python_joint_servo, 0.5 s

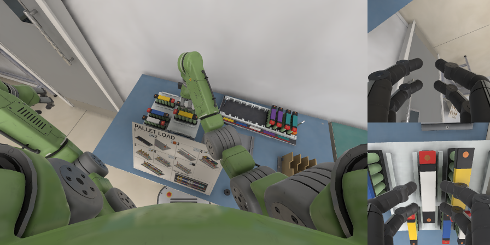R joints -21 13 44 55 119 149 -22, 544 -24 190, -1 0 -100, -95 31 0, 32, tips 18 -24 146, 18 24 146, -18 24 147, -18 -24 146. L joints 47 -12 72 86 113 161 14, 399 520 382, 38 32 -87, -65 76 0, 17, tips 18 16 146, 18 -17 147, -18 -17 146, -18 16 146. Torso joints 844. Base. Head 0 62. Camera 98 2 822, 47 0 -88, 0 -100 0
right.servo_j([-0.358, 0.229, 0.775, 0.967, 2.073, 2.604, -0.392])
right.gripper.move(0.032)
right.move_thumb(0.018, -0.024, 0.146)
right.move_index(0.018, 0.024, 0.146)
right.move_middle(-0.018, 0.024, 0.147)
right.move_ring(-0.018, -0.024, 0.146)
left.servo_j([0.827, -0.203, 1.262, 1.509, 1.966, 2.808, 0.252])
left.gripper.move(0.017)
left.move_thumb(0.018, 0.016, 0.146)
left.move_index(0.018, -0.017, 0.147)
left.move_middle(-0.018, -0.017, 0.146)
left.move_ring(-0.018, 0.016, 0.146)
torso.move(0.844)
base.move(0.000, 0.000, 0.000)
head.move(0.000, 1.082)

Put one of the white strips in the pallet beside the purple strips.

right.servo_j([-0.358, 0.240, 0.699, 1.002, 2.131, 2.532, -0.334])
right.gripper.move(0.019)
right.move_thumb(0.019, -0.018, 0.147)
right.move_index(0.018, 0.018, 0.146)
right.move_middle(-0.018, 0.017, 0.147)
right.move_ring(-0.018, -0.018, 0.146)
left.move_thumb(0.018, 0.016, 0.147)
head.move(0.003, 1.081)
